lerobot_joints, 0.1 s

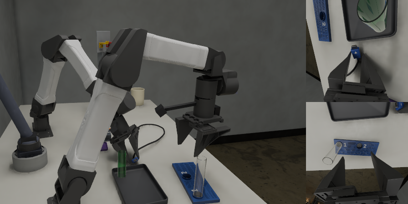R joints 0 23 77 79 88 0, 395 -294 120, 2 3 -100, -1 100 3, 75. L joints 58 23 111 13 96 116, 301 -129 23, 37 -41 -84, -76 39 -53, 31. Camera -11 -821 432, 46 84 -27, 88 -47 4
{"right_j1.pos": 0.1, "right_j2.pos": 23.0, "right_j3.pos": 76.8, "right_j4.pos": 79.2, "right_j5.pos": 88.3, "right_j6.pos": -0.4, "right_grip.pos": 100, "left_j1.pos": 58.1, "left_j2.pos": 23.1, "left_j3.pos": 111.1, "left_j4.pos": 12.8, "left_j5.pos": 95.7, "left_j6.pos": 116.0, "left_grip.pos": 41}

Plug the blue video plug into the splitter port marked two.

{"right_j1.pos": 0.1, "right_j2.pos": 23.0, "right_j3.pos": 76.8, "right_j4.pos": 79.2, "right_j5.pos": 88.3, "right_j6.pos": -0.4, "right_grip.pos": 100, "left_j1.pos": 60.0, "left_j2.pos": 23.3, "left_j3.pos": 109.6, "left_j4.pos": 14.5, "left_j5.pos": 98.5, "left_j6.pos": 116.4, "left_grip.pos": 41}
